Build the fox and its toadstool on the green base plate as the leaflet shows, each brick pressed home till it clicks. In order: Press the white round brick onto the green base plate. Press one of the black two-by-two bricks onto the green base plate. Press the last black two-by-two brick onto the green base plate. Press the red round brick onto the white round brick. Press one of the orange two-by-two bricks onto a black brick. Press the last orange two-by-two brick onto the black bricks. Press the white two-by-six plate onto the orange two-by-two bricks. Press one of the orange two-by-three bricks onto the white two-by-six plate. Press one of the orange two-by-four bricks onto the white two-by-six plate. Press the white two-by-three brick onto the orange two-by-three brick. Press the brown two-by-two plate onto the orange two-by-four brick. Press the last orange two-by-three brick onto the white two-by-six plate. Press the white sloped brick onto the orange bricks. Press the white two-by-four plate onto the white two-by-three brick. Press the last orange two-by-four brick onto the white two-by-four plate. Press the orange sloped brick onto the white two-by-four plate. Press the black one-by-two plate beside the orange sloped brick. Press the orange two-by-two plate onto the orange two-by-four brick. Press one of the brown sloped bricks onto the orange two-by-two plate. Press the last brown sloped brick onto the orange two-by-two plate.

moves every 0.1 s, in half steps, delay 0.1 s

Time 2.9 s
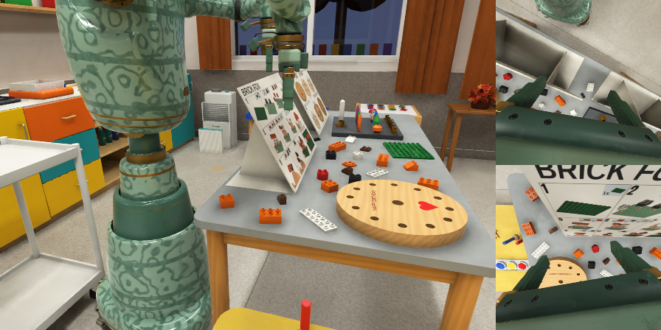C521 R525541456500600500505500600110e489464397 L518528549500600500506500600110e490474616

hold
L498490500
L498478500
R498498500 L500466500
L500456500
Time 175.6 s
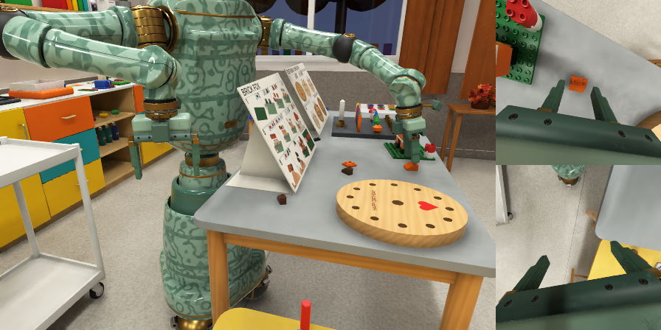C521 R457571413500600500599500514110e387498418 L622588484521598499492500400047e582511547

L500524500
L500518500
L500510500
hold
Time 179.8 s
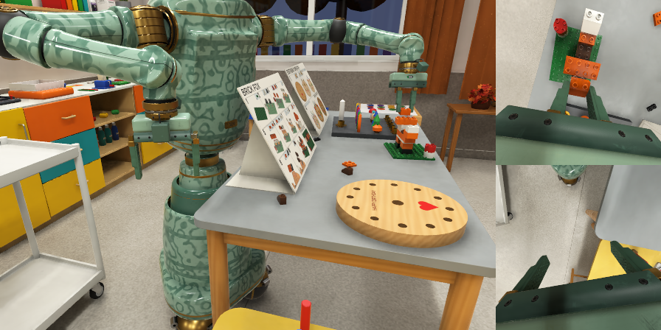C521 R457571413500600500599500514110e387499418 L635564538497598479401500516031e585495597

L500516498
L500512498
L498510498
L498510500
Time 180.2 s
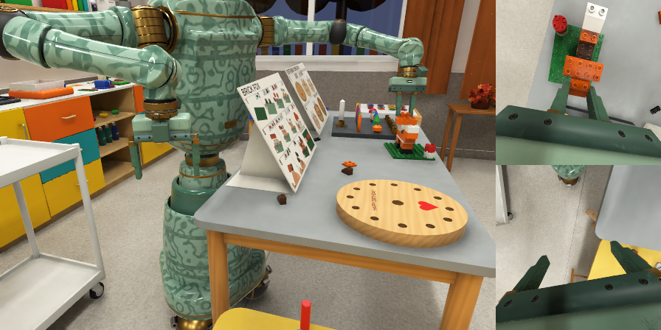C521 R457571413500600500599500514110e387499418 L636568538497598480401500516031e585497596

L498508500
L500508500
L500514500
L500518500
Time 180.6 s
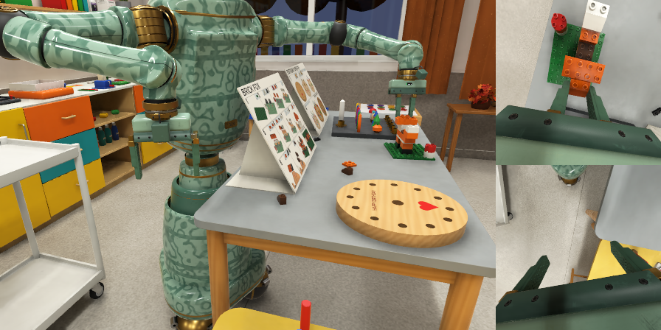C521 R457571413500600500599500514110e387499418 L635570537497598479401500516031e585498596

L500520502
L498514502500500500500
L498508502
L500502502
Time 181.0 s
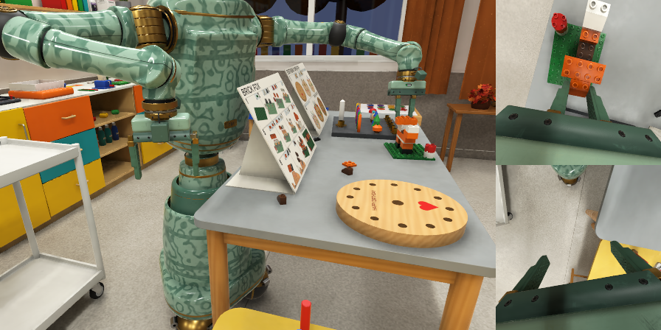C521 R457571413500600500599500514110e387499418 L635570537498598479401501516031e585498596

L498500502
hold
hold
hold
L500500500500500500510
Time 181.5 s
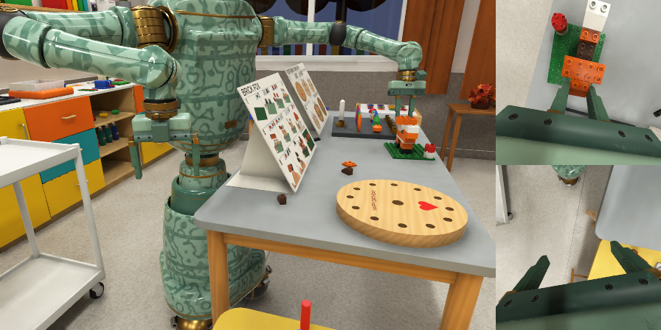C521 R457571413500600500599500514110e387499418 L635570537497598479401501516031e585498596

hold
hold
hold
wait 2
L500482500
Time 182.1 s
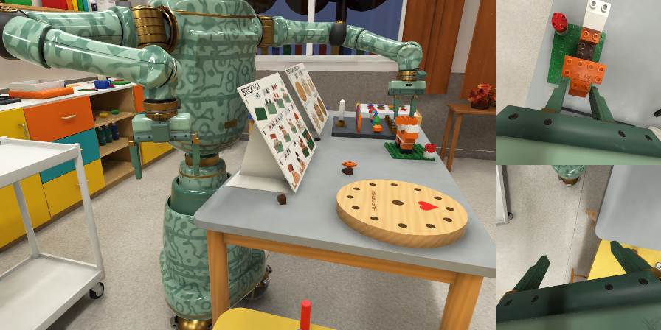C521 R457571413500600500599500514110e387499418 L635571537497598479401501516041e585498596

L496462501
L476452510502492500500
L452456520504482499507
L430484528506474499500e475484563
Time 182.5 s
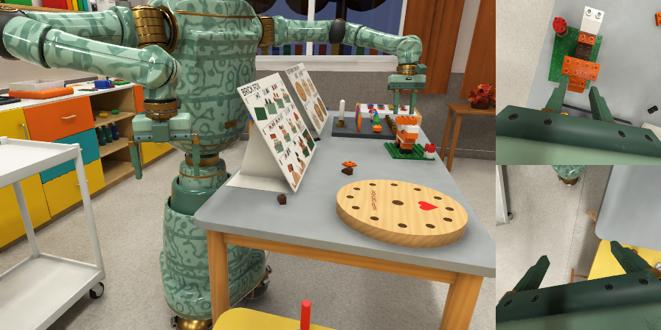C521 R457571413500600500599500514110e387499418 L633564538498598480401501514041e584496599

L417514534508470501500
L410532535508468501500
L410538535508468501500
L410536535508468503500
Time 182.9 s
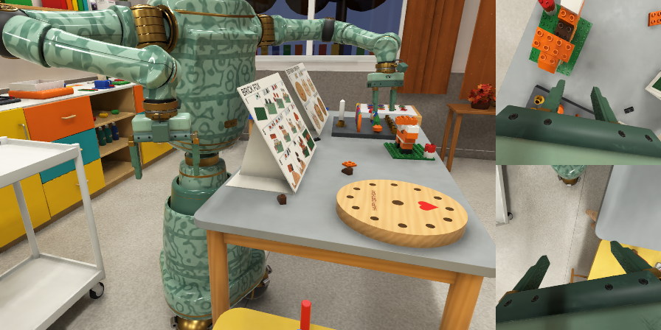C521 R457571413500600500599500514110e387498418 L617565544502599485400501493048e578495612

L409534534508468503500
L409536534508468503500
L410536535508468503500
L410534535508468503500
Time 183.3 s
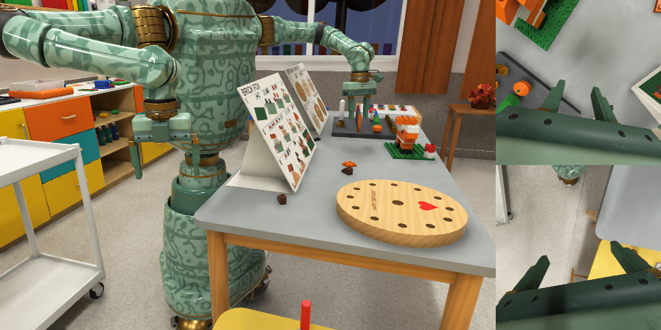C521 R457571413500600500599500514110e387498418 L598573552504599491405501469048e572497622

L409534534507466505500
L409534534507466505500
L413534533505468505500
L424534529505474505500
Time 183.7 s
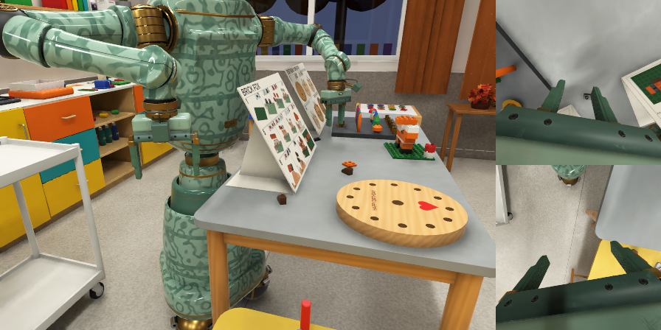C521 R457571413500600500599500514110e387498418 L578581559503600497415501447048e567499627

L439530522503478505500
L463522512502486502500
L485514505502494502500
hold
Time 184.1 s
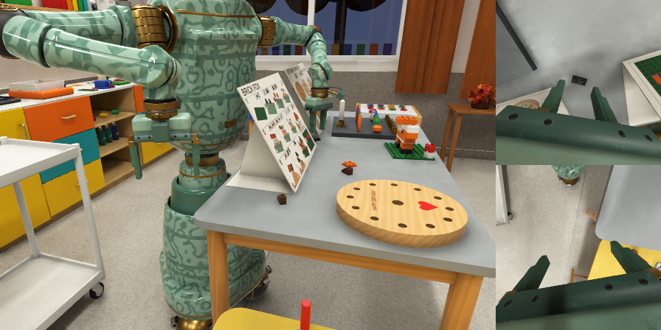C521 R457571413500600500599500514110e387498418 L566587563501600499425500434048e566500629

L498502502
hold
hold
L500504500500508500500
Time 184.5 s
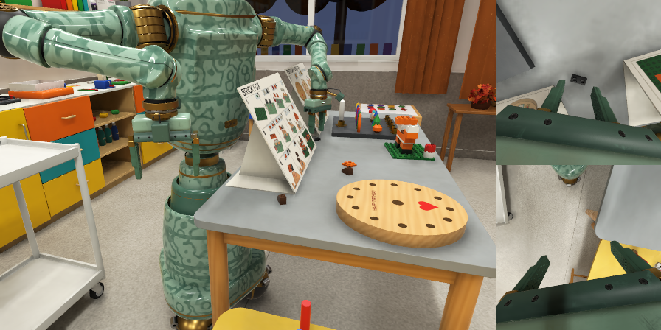C521 R457571413500600500599500514110e387498418 L565588564500600500425500433048e566501629

L500512502500516500500
L500518502
L500522502
L500524500
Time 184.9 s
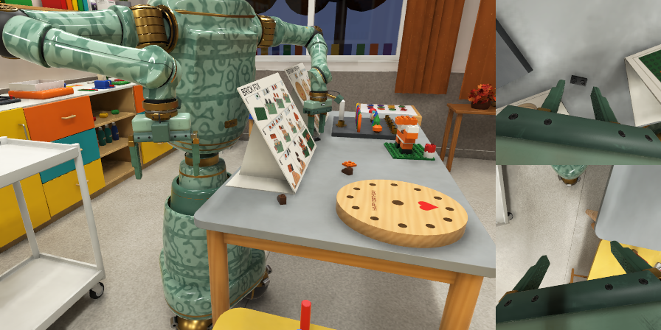C521 R457571413500600500599500514110e387498418 L565590564500600500421500439048e567501628

L500524500
L500518500
L498510502
hold
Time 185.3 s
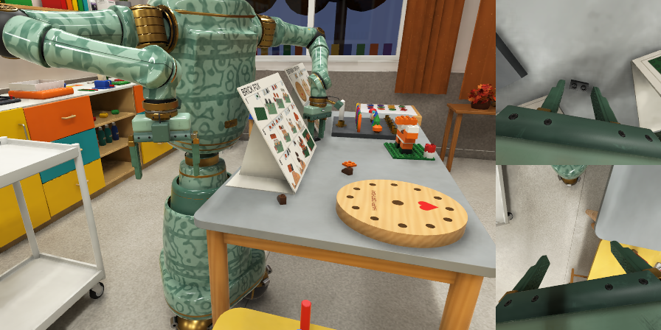C521 R457571413500600500599500514110e387498418 L565595564500600500421500439048e569503626

hold
hold
L500498500500502500460
L500498500500502500460
L500500500500500500460
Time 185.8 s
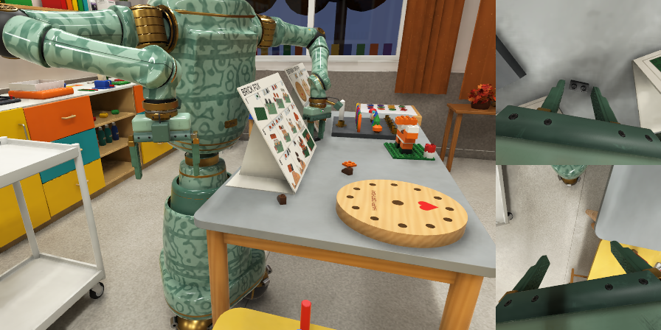C521 R457571413500600500599500514110e387498418 L565596564500600500421500439048e569503625

L500500500500500500490
L500500500500500500490
L500500500500500500490
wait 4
L502482498
L511464496500504500500
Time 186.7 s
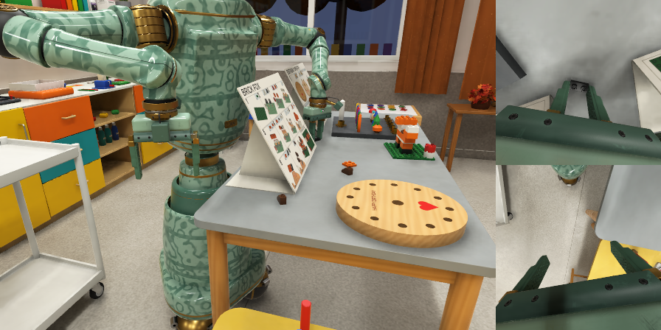C521 R457571413500600500599500514110e387498418 L565596564500600500420500439031e569503625

L537452486500514500500
L563448475500522500500
L581448468500528500500
L587452467500530500500
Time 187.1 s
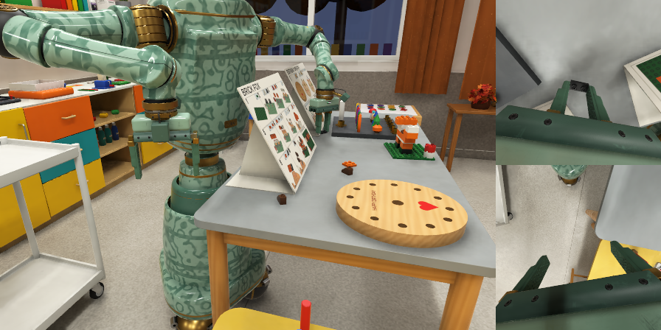C521 R457571413500600500599500514110e387498418 L570588562500600500417500445031e568501626

L588456465500530498500
L588456465500528498500
L588456465500528498500e532480457
L588456465500530500500e530482455
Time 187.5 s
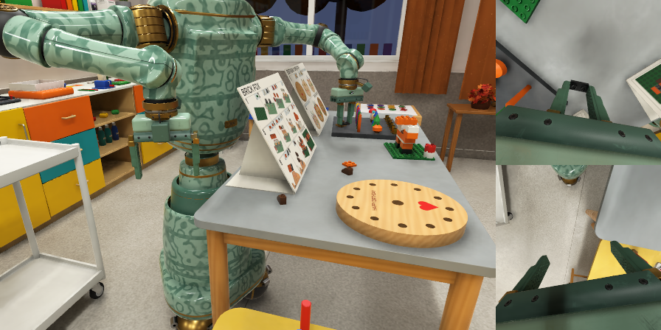C521 R457571413500600500599500514110e387498418 L591576554500600500406500466031e573499620

L590454465500530500500e529482452
L586456464500530500500
L588454465500530498500
L588456465500528498500
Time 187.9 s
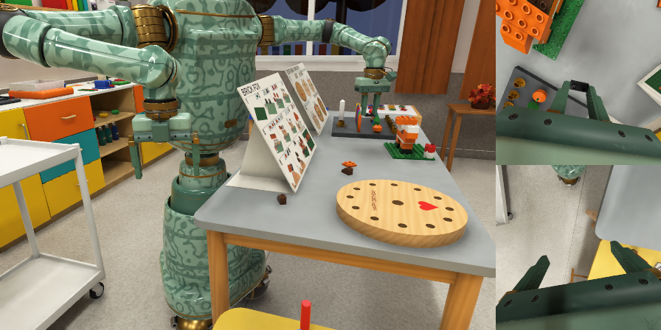C521 R457571413500600500599500514110e387498418 L610567546499600500401499488031e580495609

L588458465500528498500
L585466466500528498500
L568494473500522498500
L546524482498516498500
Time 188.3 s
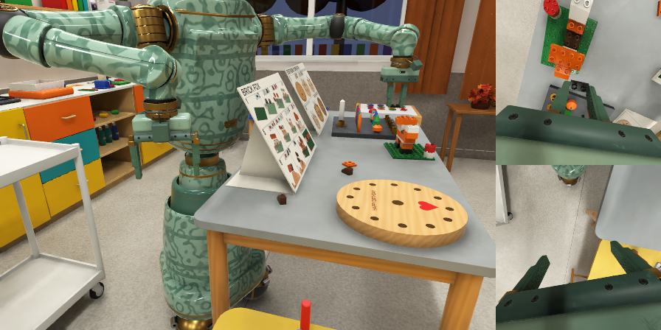C521 R457571413500600500599500514110e387498418 L629558539499600500400499509031e585491595

L524530492
L508520499
L500510502500500498500
hold
